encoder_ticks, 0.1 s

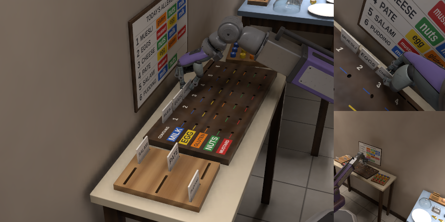R joints -7 113 90 0 -73 1, 690 90 53, 6 2 -100, 99 10 6, 12, tips 16 35 122, 23 63 123, 7 61 123, -8 29 66, -17 31 57. Torso joints 340. Base. Camera 278 1260 742, 32 -78 -54, -93 -37 -2
1974,3339,90,2049,1217,2061,12,16,35,122,23,63,123,7,61,123,-8,29,66,-17,31,57,340,0,0,2048

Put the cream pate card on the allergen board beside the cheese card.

1972,3358,97,2048,1197,2063,31,15,24,122,23,71,122,7,71,123,-9,31,75,-17,31,63,340,0,0,2048
